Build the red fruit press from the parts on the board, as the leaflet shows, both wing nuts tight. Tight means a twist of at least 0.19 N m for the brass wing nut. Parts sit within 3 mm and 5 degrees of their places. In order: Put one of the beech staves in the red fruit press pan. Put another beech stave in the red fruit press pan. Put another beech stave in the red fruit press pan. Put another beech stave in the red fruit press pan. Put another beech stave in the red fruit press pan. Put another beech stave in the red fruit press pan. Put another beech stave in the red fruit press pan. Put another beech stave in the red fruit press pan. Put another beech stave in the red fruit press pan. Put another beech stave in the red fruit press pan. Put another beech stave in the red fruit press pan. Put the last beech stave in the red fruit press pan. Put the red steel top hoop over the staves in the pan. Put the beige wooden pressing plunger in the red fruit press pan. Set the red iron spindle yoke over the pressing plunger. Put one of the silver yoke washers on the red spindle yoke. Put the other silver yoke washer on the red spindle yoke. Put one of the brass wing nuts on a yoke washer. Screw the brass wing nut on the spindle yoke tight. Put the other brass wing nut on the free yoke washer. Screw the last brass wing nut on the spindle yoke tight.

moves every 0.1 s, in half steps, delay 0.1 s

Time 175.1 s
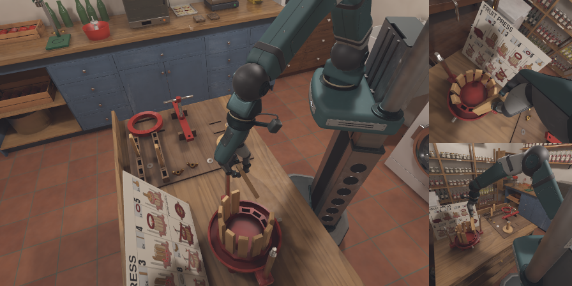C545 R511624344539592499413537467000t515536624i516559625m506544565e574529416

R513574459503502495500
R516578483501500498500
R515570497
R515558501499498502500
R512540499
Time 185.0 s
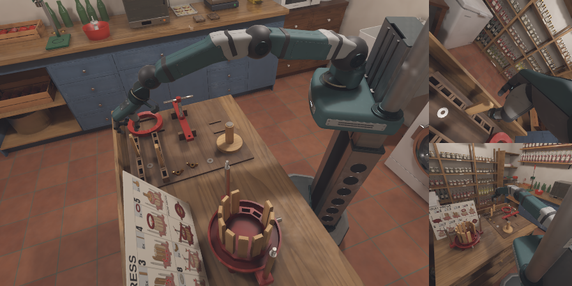C545 R411647417489599511406494467022t515521625i515572625m506544574e529579437

hold
R498524499
R498548499
R499554497
R499544497
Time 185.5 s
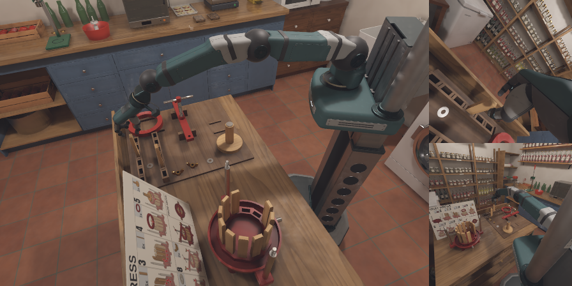C545 R411652417489599511406493467022t515521625i515572625m506544574e528582437

R500524500
hold
R500500500
hold
Rt500507499i500495500
hold
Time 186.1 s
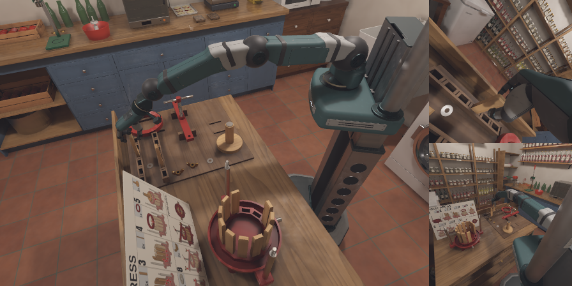C545 R411658416489599511406493467022t515521625i515572625m506544574e528586437

Ri500495500
Rt500504500i500495500
Ri500495500
Rt500503500i500495500
Rt500503500i501495500
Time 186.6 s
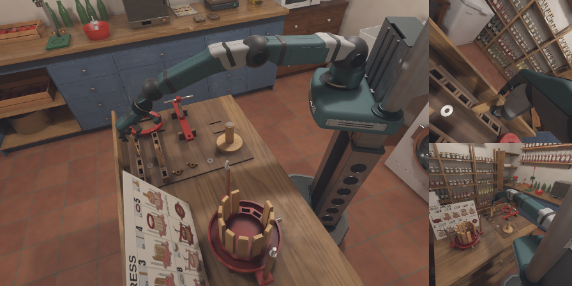C545 R411658416489599511406493467011t515529624i515565625m506544574e528586437

Rt500504500i501495500
Ri501495500
Rt499504500i500495500
Rt499504500i500495500
Rt499500500i500499500
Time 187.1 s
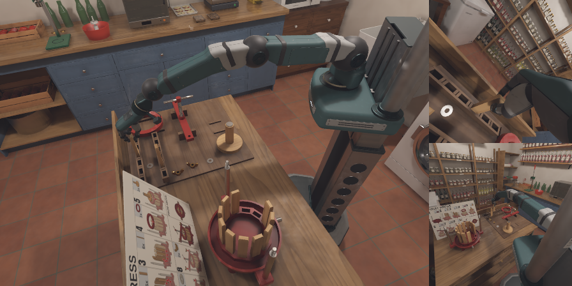C545 R411658416489599511406493467003t515533624i516559626m506544575e528586437

Rt501504499i501495498m500500499
Rt501506498i501493497m500500497
Ri501494498
Rt501508498i501493498m500500497
Rm500500497
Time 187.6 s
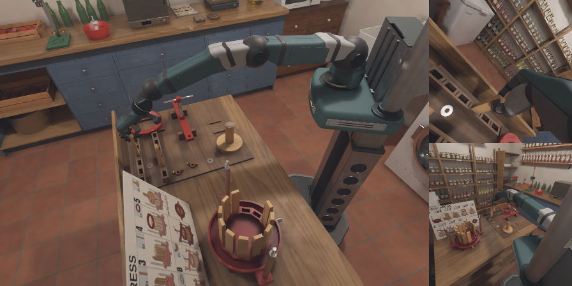C545 R411658416489599511406493467002t515534624i516557625m507544572e528586437

Rt501507498m500500497
hold
R500496500m500500497
R500472500
R504446502
R525438504m500500497
